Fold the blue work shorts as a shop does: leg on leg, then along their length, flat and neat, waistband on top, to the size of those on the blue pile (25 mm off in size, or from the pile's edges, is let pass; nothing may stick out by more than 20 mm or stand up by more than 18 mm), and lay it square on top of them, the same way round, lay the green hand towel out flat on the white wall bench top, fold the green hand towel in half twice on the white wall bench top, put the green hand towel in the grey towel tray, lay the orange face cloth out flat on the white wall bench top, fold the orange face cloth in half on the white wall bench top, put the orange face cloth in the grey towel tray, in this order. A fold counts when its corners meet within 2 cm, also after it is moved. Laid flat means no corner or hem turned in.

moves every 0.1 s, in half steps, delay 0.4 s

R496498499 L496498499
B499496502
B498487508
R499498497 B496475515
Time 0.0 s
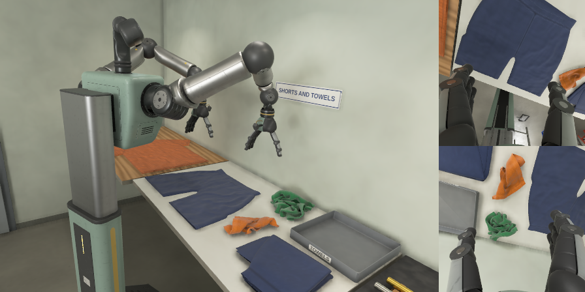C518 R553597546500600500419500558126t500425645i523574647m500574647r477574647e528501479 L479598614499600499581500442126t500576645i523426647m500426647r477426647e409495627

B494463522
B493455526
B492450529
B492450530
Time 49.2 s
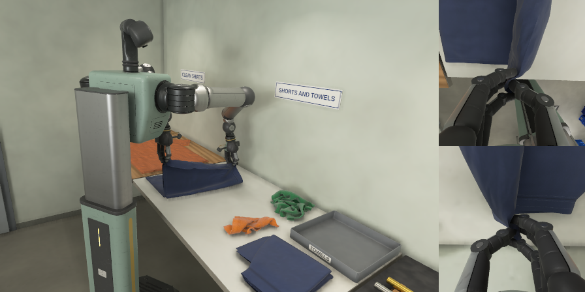C518 R529655650517599503445507583000t500499641i523501644m500517648r477496641e531546586 L436634600503600494554493416000t500503642i523499644m500485648r477504641e397528658

R495502502 L493506508
R496500501501500498500 L494504504
L495502502
R498498499
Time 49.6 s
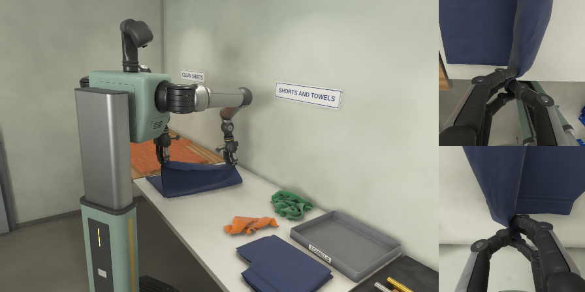C518 R528656651518598502445508583000t500499641i523501644m500517648r477496641e529546588 L434637603504600493554492416000t500503642i523499644m500485648r477504641e393530660

hold
hold
hold
hold
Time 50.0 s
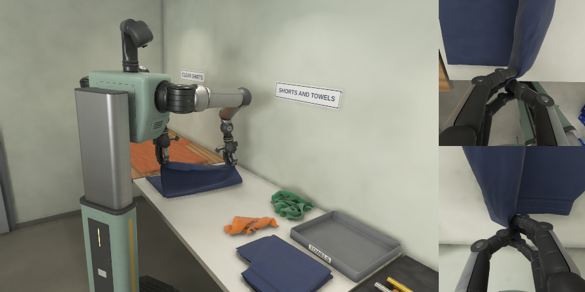C518 R527656652519598502445508583000t500499641i523501644m500517648r477496641e528547589 L433638604504600493554492416000t500503642i523499644m500485648r477504641e391531661

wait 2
R496498499 L498500499
R496498501 L495502502499500497500
R495500502498498499500 L492506505
R494502504499498497500 L490510511498500499500
R494504506499500497500 L488514515498500499500
R493506508499500497500 L485516518497500497500
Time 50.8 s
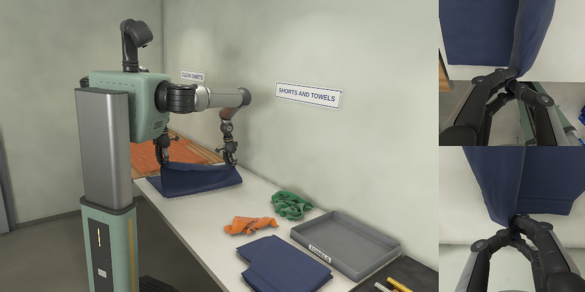C518 R527656652519598502445508583000t500499641i523501644m500517648r477496641e528547589 L433638605505600493554491416000t500503642i523499644m500485648r477504641e391531661

R490506511499500497500 L482520519497500497500
R489508513499500496500 L479524524497500497500
R489508513499500496500 L480524525497500497500
R490510511498500495500 L480526525497500497500
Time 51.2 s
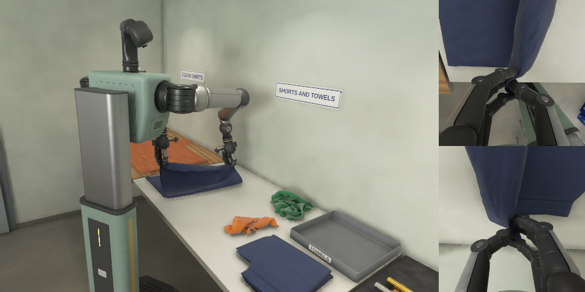C518 R526658654520598501445510583000t500499641i523501644m500517648r477496641e526548591 L431641607506599491554490417000t500503642i523499644m500485648r477504641e387533663

R490510511 L480526525497500497500e461512509
R490510511499500497500 L480526527497500497500e461514507
R489508513499498496500 L480526525495500496500
R490510511498498495500 L481528523495500496500
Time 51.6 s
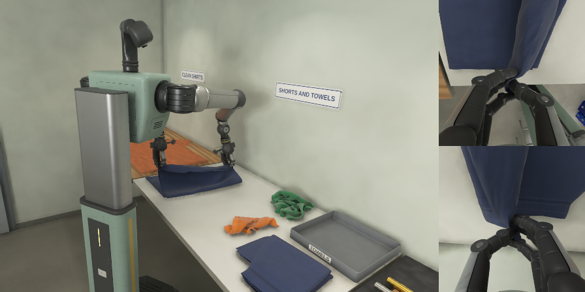C518 R525660657522597500445512583000t500499641i523501644m500517648r477496641e522550595 L427647613508599488554486417000t500503642i523499644m500485648r477504641e378537666

R491510512497500497500 L480526525497500497500
R490512511497500497500 L480526525495500496500
R490510511498500495500 L482528525495500496500e451528501
R490510511 L480528525495500496500e448538498
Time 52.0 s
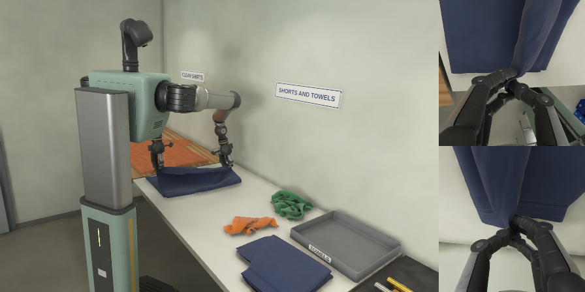C518 R522663660525597499445515582000t500499641i523501644m500517648r477496641e517552599 L424653619510598485554482418000t500503642i523499644m500485648r477504641e369541668

R490512511497500497500 L480530525495500496500e450536497
R492512510497500497500 L481530523495500496500
R492512510497500497500 L482528521495500496500
R493512508497498497500 L484526522494500498500
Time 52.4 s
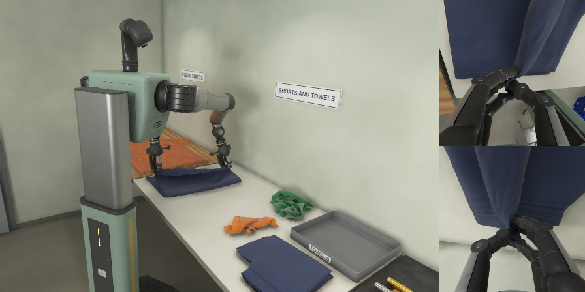C518 R520666663528596497446518582000t500499641i523502644m500516648r477496641e510556603 L420659624513597481553477418000t500503642i523499644m500485648r477504641e359545669

R493512508497498497500 L485524518494500498500
R494512504497500497500 L486522516497500497500
R497508503 L490518511497500497500
R497504501499500497500 L491514507
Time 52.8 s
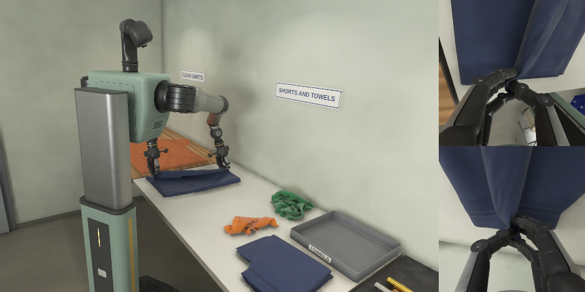C518 R519669665529595494446522582000t500499641i523502644m500516648r477496641e503560607 L416666630515596477552473419000t500503642i523499644m500485648r477504641e350551668

R498502499 L494508504498500499500
L497504501
hold
hold
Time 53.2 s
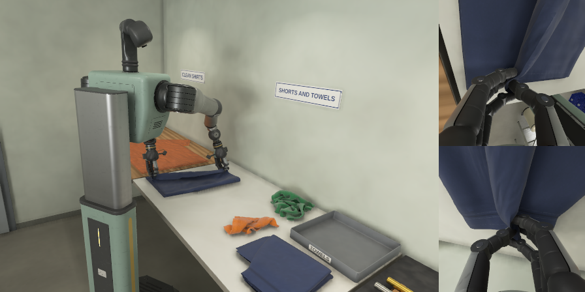C518 R517672667531595492447525581000t500499641i523502644m500516648r477496641e493565610 L414671634517595474552469420000t500503642i523500644m500485648r477504641e345555667

R502498494
hold
Rt500515491
Rt500509495i500498499m500483494r500504501 Lt500490494i500501499m500516494r500496502
Rt500499500i500503501m500488496r500509503 L499498497499498502500t500499500i500496501m500510497r500491504
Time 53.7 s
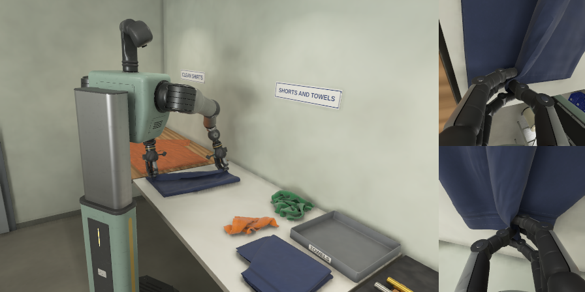C518 R517672668532594492447525581000t500499641i523502644m500516648r477496641e492566610 L414672635518595474551468420000t500503642i523500644m500485648r477504641e345555667

Rt500488503i500510502m500496498r500516505 Lt500510502i500488502m500502498r500484505
Rt500484503i500512502m500498498r500517504 Lt500513502i500486502m500500498r500483504
Rt500484504i500511502r500516504 Lt500514502i500487502r500488502
R499498496t500487503i500505501m500499499r500509502 Lt500509502i500494501r500495501
Rt500496501i500501500m500500499r500502500 Lt500503500i500499500
Ri500501500m500502500r500500499 Lt500502500i500499500m500497500r500498500
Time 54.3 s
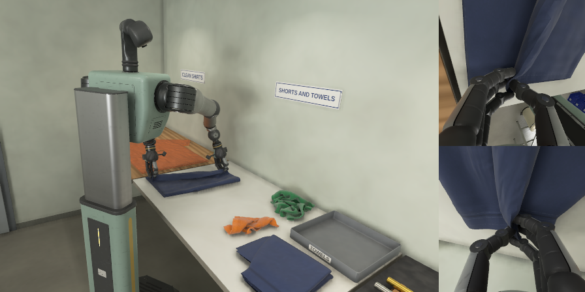C518 R517672668532594492447525581002t500496642i523507645m500516648r477503644e492566610 L413672635517595473552468421002t500506643i523495645m500486648r477496644e345555667

R497498497501500503500t500500499m500503500r500500499 L498498499502500501500r500498500
R496498499r500501500 L497498501i500498500r500498500
R496498501504500501500t500497499i500504499m500505500r500504500 L496498505504500501500t500504500i500496500m500496500r500496500
R492498504506500502500t500499500i500502500m500502500r500502500 L493498508505500504500t500502500i500498500m500498500r500498500e498504499
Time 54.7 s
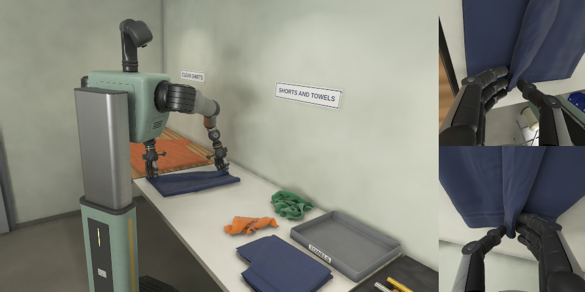C518 R518672668532594492447525581015t500481646i523516647m500514646r477517647e492566610 L413672634517595473552468421015t500518645i523484646m500486646r477485647e345555667

R493498508507500505500t500496500i500505500m500504500r500504500 L492500510505500504500t500505500i500495500m500495500r500495500
R492498510509500505500t500498500i500502500m500502500r500502500 L489500513507500505500t500502500i500498500m500498500r500498500
R490498511509500505500t500495500i500505500m500505500r500505500 L487498519509500505500t500505500i500495500m500496500r500495500
R486498514508500507500t500498500i500501500m500502500r500502500 L487498519509500505500t500502500i500499500m500499500r500498500
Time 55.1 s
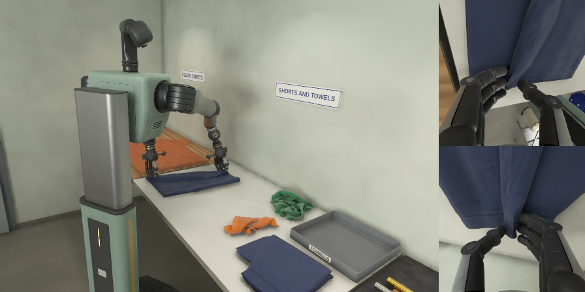C518 R516672669531595494446523581020t500480645i523518646m500518646r477518646e493565610 L412672636516596475553470420020t500520645i523482646m500482646r477482647e344555667

R486500516510500508500t500496500i500504500m500504500r500504500 L486500521509500505500t500505500i500496500m500496500r500495500
R485500518512500509500t500494500i500506500m500506500r500506500 L484500522509500505500t500506500i500495500m500494500r500494500
R487498519514500509500 L483500524510500508500i500495500e500502500
R484498522514500509500 L482500525512500509500e494510498
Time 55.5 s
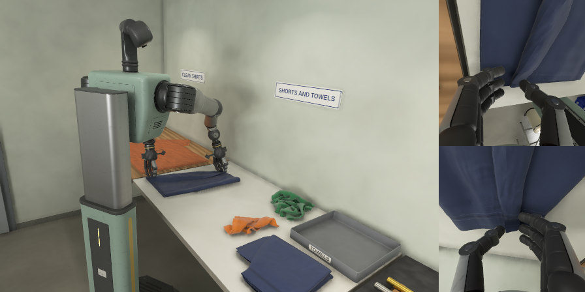C518 R515672672528596498446517582025t500478645i523521647m500521646r477521647e495565609 L410672639513597479554475419026t500523645i523479647m500479646r477479647e344554667

R484500522512500507500 L482500525512500509500e496508499
R482500521512500507500 L481500523510500508500e502500501
R482500519514500509500 L483500524511500506500e504496501
R487500519512500509500 L485500524511500506500e506494502
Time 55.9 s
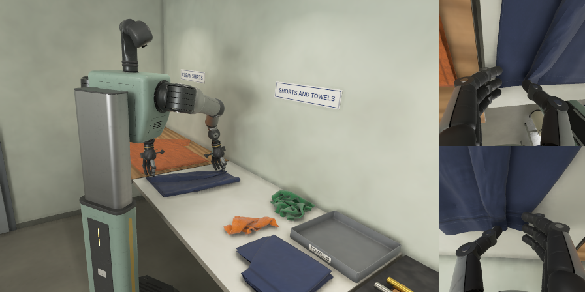C518 R511673677521598508445505584038t500472645i523527647m500527647r477527647e499564608 L406672645508599487555485418038t500529645i523473647m500473646r477473647e343554667

R488500515510500508500 L486500521509500505500
R487498512509500505500 L488500517507500505500
R490498509507500505500 L489500513507500505500
R494500506505500504500 L494498506505500504500
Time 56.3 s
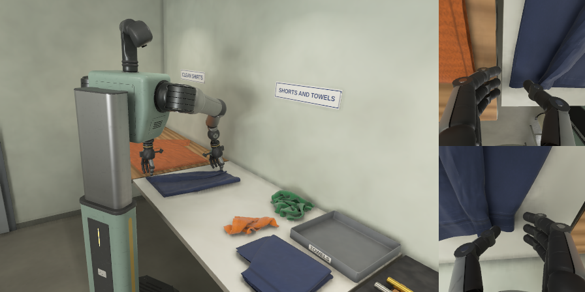C518 R507673682516597516445495584040t500471645i523528647m500528647r477528647e501564607 L403673651504600494555493417040t500530645i523472647m500472646r477472647e343554667

L497498501
R499498496502500501500
L501498498
hold
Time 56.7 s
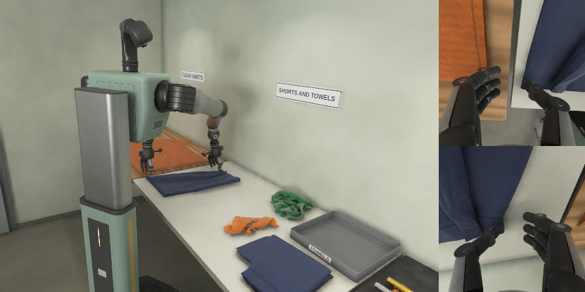C518 R505673686512597522446488583040t500471645i523528647m500528647r477528647e502565606 L400673655500600500555500417040t500530645i523472647m500472646r477472647e344553667

hold
hold
R501498496 L501498496
R502498494 L503498497
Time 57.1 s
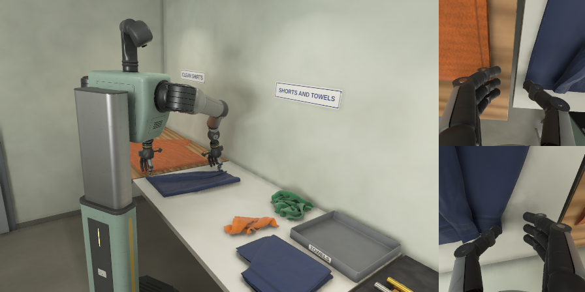C518 R504673687511597523446486583040t500471645i523528647m500528647r477528647e503565605 L399673656499600501555501417040t500530645i523472647m500472646r477472647e344553667

hold
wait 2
R499496496500498500500 L501496496
R499494496 L503494497500498500500
R500488494498496499500 L505488498500496500500
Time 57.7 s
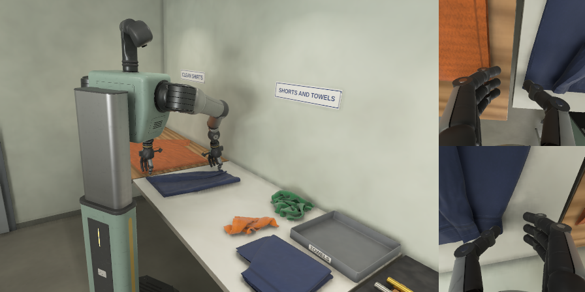C518 R505673686511597523446486583040t500471645i523528647m500528647r477528647e503565605 L400673656499600501555501417040t500530645i523472647m500472646r477472647e344553667

R499484491496492499500e492486510 L506484496500494500500
R500480489494490498500 L508480495500490500500
R498476489494490498500t500498500i500502500m500502500r500502500 L511476493500488500500t500502500i500498500m500498500r500498500
R499472485492488497500t500494500i500505500m500505500r500505500 L515472493500486500500t500505500i500494500m500495500r500495500
R497468484490484498500t500491500i500508500m500508500r500508500 L518470492500482500500t500508500i500491500m500491500r500492500
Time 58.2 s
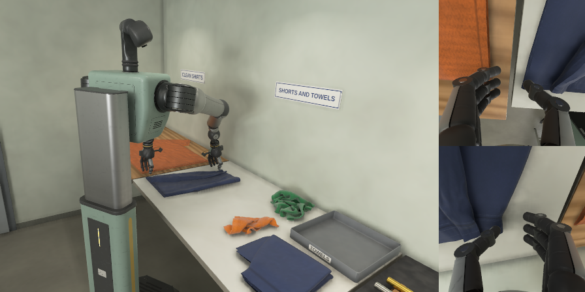C518 R505672686510597523444487582040t500471645i523528647m500528647r477528647e504563605 L401671655499600500557501418040t500530645i523472647m500472646r477472647e344552667

R499470480490482498500t500489500i500510500m500510500r500510500 L520472490500480500500t500511500i500489500m500489500r500490500
R499474480490478498500t500488500i500512500m500512500r500512500 L523476489501480498500t500512500i500489500m500488500r500488500
R500482477490476498500t500488500i500512500m500512500r500512500 L524482485501476498500t500513500i500488500m500488500r500488500
R498486476492472499500t500487500i500512500m500512500r500512500 L526490482500474500500t500513500i500488500m500488500r500488500
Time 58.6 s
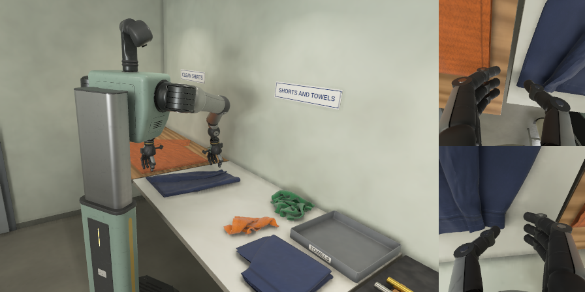C518 R504668684510598519437491578043t500469645i523530647m500530647r477530647e505559606 L403667655500600500563501423043t500531645i523471647m500470646r477470647e345551667

R500492470492470499500t500487500i500512500m500512500r500512500 L528494480500472500500t500513500i500488500m500488500r500488500
R502494471494470500500t500487500i500512500m500512500r500512500 L528494480500472500500t500513500i500488500m500488500r500488500
R502494471494468500500t500486500i500512500m500512500r500512500 L529494479500472500500t500513500i500488500m500489500r500488500
R503494469495468502500t500487500i500512500m500512500r500512500 L530494475500472500500t500512500i500488500m500489500r500488500
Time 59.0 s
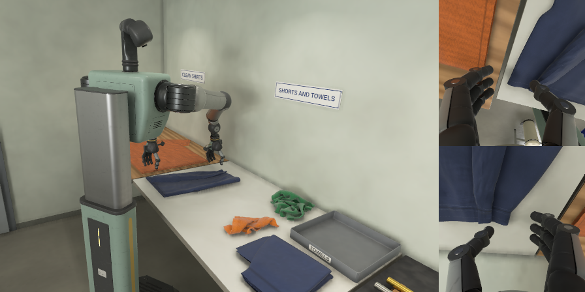C518 R504662680509599513424498565071t500455645i523544647m500544647r477544647e507553606 L408662652500600500577500436072t500545645i523456647m500456647r477456647e349550668

R501494468495468502500t500488500i500512500m500511500r500511500 L533494474500472500500t500511500i500489500m500489500r500489500
R502494465494468500500t500488500i500511500m500510500r500510500e511480493 L533496474500472500500t500511500i500489499m500491500r500490499
R502494465494466500500i500510499m500507500r500507500 L531496473500472500500t500512500i500490500m500490500r500492500
R503496467495468502500m500506500r500506500 L531496473500472500500t500508500i500494500r500493500
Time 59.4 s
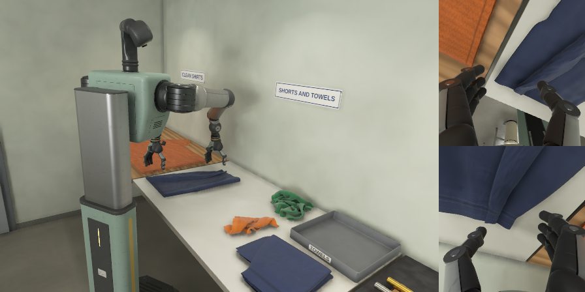C518 R504661675507599510412501547096t500442645i523557647m500557647r477557647e510550604 L414661649500600500588500452097t500558645i523443647m500443647r477443647e354551668

R503496467495470502500t500496500m500504500e517504487 L531496473500474500500r500496500e537506498
R503496467494468500500 L531496473501472498500m500499500e538508495
R503498467494466500500 L531498473501472498500e534508495
R503496469495468502500 L529498472500472500500
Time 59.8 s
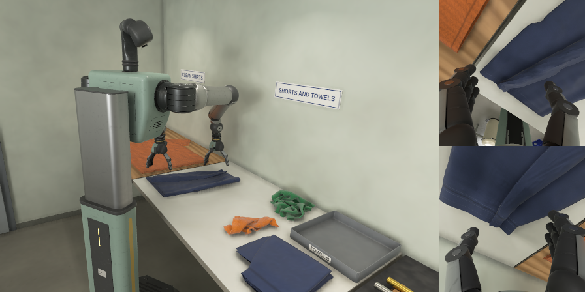C518 R504660668504600508403502523124t500429645i523571647m500570647r477570647e515546601 L421660643500600500596500472124t500571646i523429647m500430647r477430647e362554668

R503496469495468502500e513498492 L527498473500472500500
R505498470494468500500e511508493 L527498473500474500500
R506502472496472501500 L524500475500476500500
R505506474497474501500 L523504477500476500500
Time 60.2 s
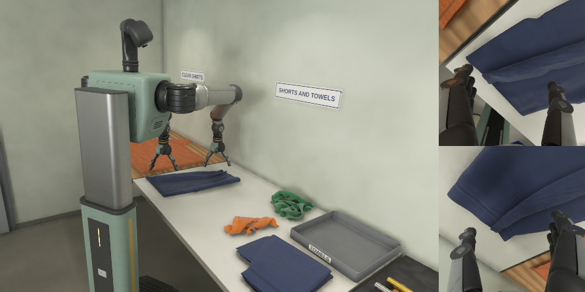C518 R505660661501600504400501499126t500425645i523574646m500574647r477574647e518544598 L428660637500600500600500492126t500575645i523426647m500426647r477426647e369555667

R504516476498478499500e507516492 L523516478500480500500
R503526475498480499500e507528492 L521526478500482500500
R504532478500484500500e506530494 L517532483501484498500
R504532482500486500500 L514534484501488498500
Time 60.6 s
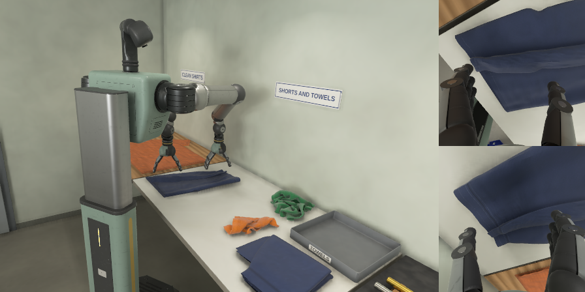C518 R506660655500600501403500476126t500424645i523574646m500574647r477574647e522544596 L434660632500600500599500513126t500575645i523426647m500426647r477426647e377558665

R502532484500486500500 L512534485500490500500
R502528488500488500500 L509530488500490500500
R502522488500492500500 L507524492501492498500
R499516491500494500500 L505516491501494498500
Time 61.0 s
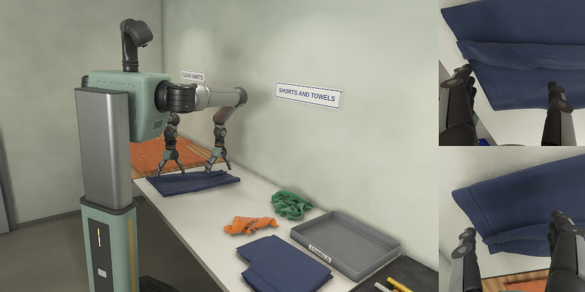C518 R507665650500600500408500461126t500424645i523574646m500574647r477574647e524547593 L439665628500600500596500527126t500575645i523426647m500426647r477426647e382563663

R500510494500496500500e502522494 L502510494500496500500
R499504496 L499506496
R499502497500498500500
R498498499
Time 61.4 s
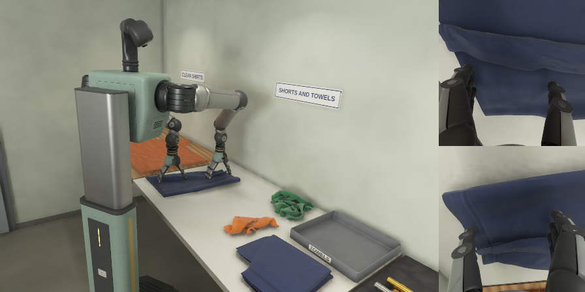C518 R508672647500600500412499453126t500424645i523574646m500574647r477574647e524551593 L441672625500600500594500534126t500575645i523426647m500426647r477426647e385568660

hold
hold
hold
hold
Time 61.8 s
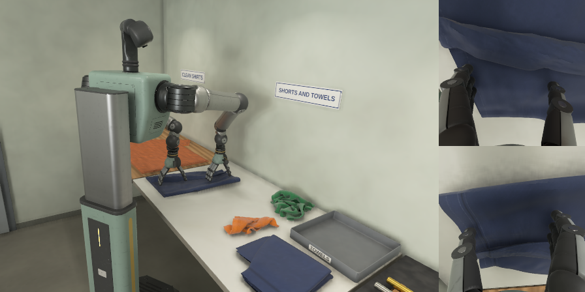C518 R508674647499600500413499451126t500424645i523574646m500574647r477574647e525554592 L442674625500600500593500536126t500575645i523426647m500426647r477426647e386570659

R498496499
R497496501
hold
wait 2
L498500499
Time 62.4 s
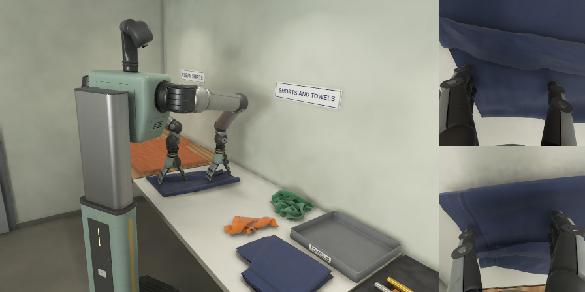C518 R508674647499600500413499451126t500424645i523574646m500574647r477574647e525553592 L442674625500600500593500535126t500575645i523426647m500426647r477426647e386570659

R498500499
L496502499
R497500497
R497500497 L498500499
R499502497 L498500499
L498502499
R498500499 L498502499
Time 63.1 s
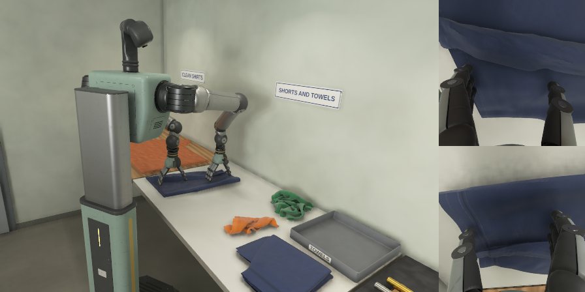C518 R508674647500600500413499451126t500424645i523574646m500574647r477574647e525554592 L441674625500600500593500536126t500575645i523426647m500426647r477426647e386570659

R498500499
L499500497
R498500499 L499502497
L498502499
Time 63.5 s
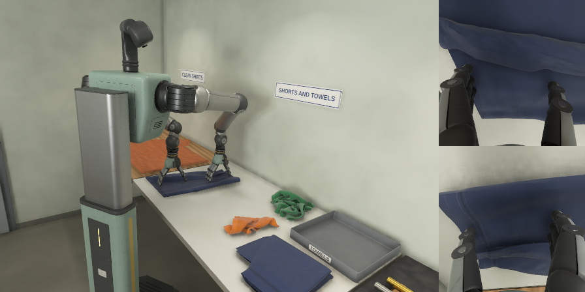C518 R508675647499600500413499451126t500424645i523574646m500574647r477574647e525554592 L441675625500600500593500536126t500575645i523426647m500426647r477426647e386570659

R497500497
hold
hold
hold
